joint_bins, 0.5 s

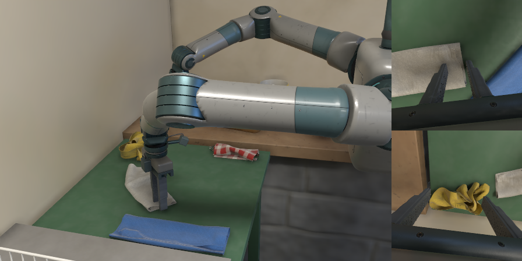R joints 106 35 -118 87 -94 59 -125, 776 -247 139, 38 0 -93, 0 100 0, 110. L joints 100 19 -124 86 -78 59 -75, 664 106 16, 2 -2 -100, -69 72 -3, 40. Torso joints 748. Base. Camera 241 1066 694, 27 -88 -39, -96 -28 -4

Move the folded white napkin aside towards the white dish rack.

128 128 128 128 128 128 128 219 127 128 128 127 127 127 128 79 128 128 128 128
